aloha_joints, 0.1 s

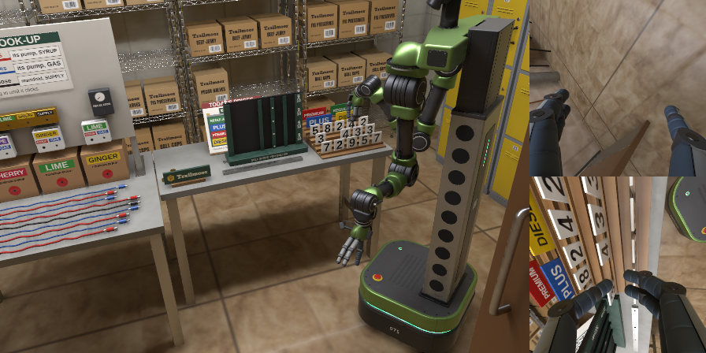R joints -19 5 137 -37 -96 -143, 494 -160 922, 28 -2 -96, -79 56 -24, 15, tips 0 -16 144, 12 16 145, -12 16 145. L joints 89 -17 121 0 -107 -1, 86 562 694, 2 59 -81, -2 -81 -59, 126, tips 0 75 145, 12 -74 147, -12 -74 147. Torso joints 501. Base. Camera -478 1674 1760, 56 -66 -49, -78 -62 -6
[1.560, -0.302, 2.107, 0.004, -1.874, -0.010, 1.00, 0.000, 0.075, 0.145, 0.012, -0.074, 0.147, -0.012, -0.074, 0.147, -0.340, 0.089, 2.388, -0.642, -1.682, -2.490, 0.12, 0.000, -0.016, 0.144, 0.012, 0.016, 0.145, -0.012, 0.016, 0.145, 0.501, 0.000, 0.000, 0.000]

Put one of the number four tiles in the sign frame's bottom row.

[1.560, -0.301, 2.104, 0.003, -1.872, -0.010, 1.00, 0.000, 0.075, 0.145, 0.012, -0.074, 0.147, -0.012, -0.074, 0.147, -0.023, 0.079, 2.283, -0.173, -1.566, -2.467, 0.00, 0.000, -0.009, 0.141, 0.012, 0.010, 0.144, -0.012, 0.010, 0.144, 0.501, 0.000, 0.000, 0.000]
